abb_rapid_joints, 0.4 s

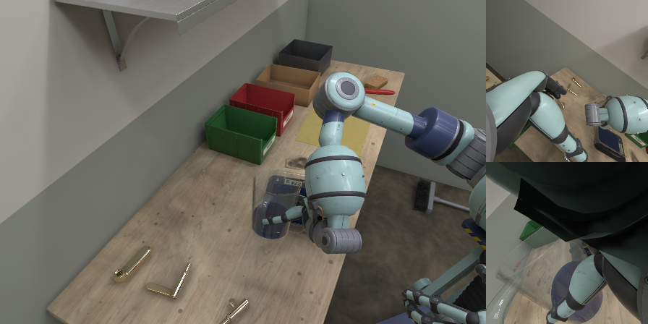R joints 117 32 -130 116 -103 114 64, 509 -329 176, 69 -59 -42, -71 -65 -27, 96, tips 15 -11 123, 21 113 120, 4 109 125, -13 106 122. L joints 82 48 -42 138 82 -73 114, 391 32 375, -9 -85 -52, -99 2 14, 96, tips 15 12 123, 21 -106 124, 4 -106 125, -13 -107 122. Torso joints 425. Camera 729 170 835, -20 -71 -67, -95 30 -3
T_ROB_R: MoveAbsJ [117.4,31.8,-130.2,116.0,-102.6,114.1,63.9], vmax, fine, tool0;
T_ROB_R: g_MoveTo 96.0;
T_ROB_R: Set_thumb [15.5,-10.9,122.8];
T_ROB_R: Set_index [20.7,112.8,120.1];
T_ROB_R: Set_middle [3.8,109.4,125.1];
T_ROB_R: Set_ring [-12.6,105.5,122.2];
T_ROB_L: MoveAbsJ [82.4,48.2,-42.1,137.6,81.9,-72.9,113.6], vmax, fine, tool0;
T_ROB_L: g_MoveTo 96.0;
T_ROB_L: Set_thumb [15.0,12.0,123.1];
T_ROB_L: Set_index [21.1,-105.6,124.2];
T_ROB_L: Set_middle [4.0,-106.2,125.3];
T_ROB_L: Set_ring [-12.6,-106.9,121.5];
Set_torso [424.8];

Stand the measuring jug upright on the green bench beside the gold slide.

T_ROB_R: MoveAbsJ [117.8,20.5,-134.6,115.3,-104.6,111.5,57.8], vmax, fine, tool0;
T_ROB_R: g_MoveTo 92.0;
T_ROB_R: Set_thumb [13.5,17.8,125.0];
T_ROB_R: Set_index [20.3,80.4,126.7];
T_ROB_R: Set_middle [4.4,85.5,126.6];
T_ROB_R: Set_ring [-11.7,96.7,124.2];
T_ROB_L: MoveAbsJ [82.4,48.2,-42.2,137.7,81.8,-73.0,113.7], vmax, fine, tool0;
